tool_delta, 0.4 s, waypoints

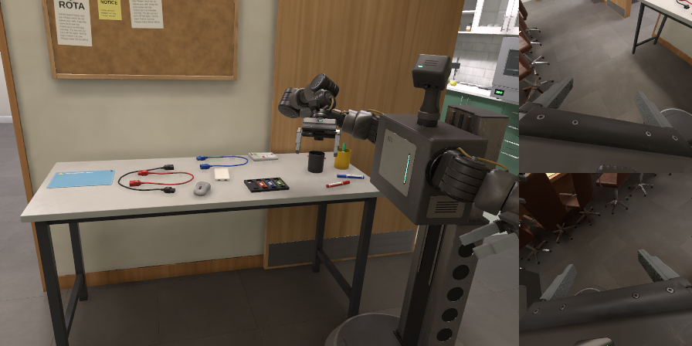R 200 362 1205, -15 60 -79, -98 3 21, 110. L 437 379 668, -84 54 10, 30 30 91, 110. Base. Camera 667, 1 35 94, 100 -4 0

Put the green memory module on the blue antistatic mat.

R389577417475490525500 L500500500500500500500 B500500500
